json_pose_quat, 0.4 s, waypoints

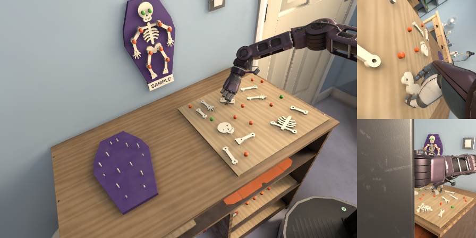R 528 -409 21, 37 -8 -93, 22 98 1, 27, tips 12 12 105, 13 66 105, 5 37 62, -8 34 55, -18 33 50. Base. Camera 588 342 640, 17 -70 -69, -99 -11 -13
{"arm": {"position": [0.528, -0.409, 0.021], "rotation": [0.189, 0.107, 0.976, -0.018], "gripper": 0.027, "thumb": [0.012, 0.012, 0.105], "index": [0.013, 0.066, 0.105], "middle": [0.005, 0.037, 0.062], "ring": [-0.008, 0.034, 0.055], "little": [-0.018, 0.033, 0.050]}, "base": [0.000, 0.000, 0.000]}

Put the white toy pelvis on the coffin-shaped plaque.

{"arm": {"position": [0.526, -0.409, 0.019], "rotation": [0.190, 0.110, 0.975, -0.023], "gripper": 0.020, "thumb": [0.012, 0.017, 0.104], "index": [0.013, 0.061, 0.105], "middle": [0.005, 0.037, 0.063], "ring": [-0.009, 0.033, 0.056], "little": [-0.017, 0.033, 0.050]}, "base": [0.000, -0.001, 0.001]}
